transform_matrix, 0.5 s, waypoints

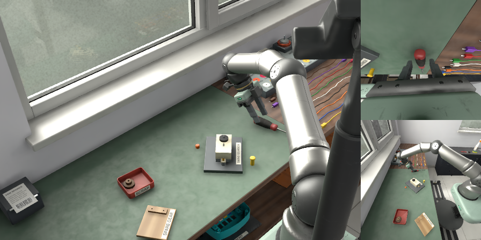R 516 -377 40, -54 -12 -84, 22 -98 0, 46. Base. Camera -283 645 1026, 62 -49 -61, -66 -75 -6
matrix: 0.816 0.216 -0.536 0.516 0.182 -0.976 -0.116 -0.377 -0.548 -0.003 -0.836 0.040; gripper: 0.046
base: 0.000 0.000 0.000

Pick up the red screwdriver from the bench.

matrix: 0.816 0.218 -0.535 0.512 0.184 -0.976 -0.117 -0.377 -0.547 -0.003 -0.837 0.016
base: 0.000 0.001 0.000
